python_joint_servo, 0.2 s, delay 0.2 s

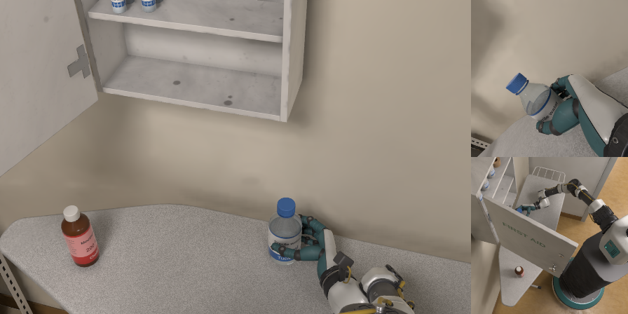R joints -34 67 57 -140 -44 -58, 342 -608 949, 85 50 -17, 51 -86 0, 64, tips 15 8 125, 21 87 125, 4 87 125, -12 86 122, -27 82 109. Torso joints 432. Camera -270 -189 1860, 65 -33 -68, -47 -88 -3
arm.servo_j([-0.585, 1.171, 0.994, -2.445, -0.774, -1.019])
arm.gripper.move(0.064)
arm.move_thumb(0.015, 0.008, 0.125)
arm.move_index(0.021, 0.087, 0.125)
arm.move_middle(0.004, 0.087, 0.125)
arm.move_ring(-0.012, 0.086, 0.122)
arm.move_little(-0.027, 0.082, 0.109)
torso.move(0.432)

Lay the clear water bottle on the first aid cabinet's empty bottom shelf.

arm.gripper.move(0.047)
arm.move_thumb(0.016, 0.025, 0.124)
arm.move_index(0.021, 0.077, 0.125)
arm.move_middle(0.004, 0.082, 0.125)
arm.move_ring(-0.012, 0.083, 0.122)
arm.move_little(-0.027, 0.084, 0.109)
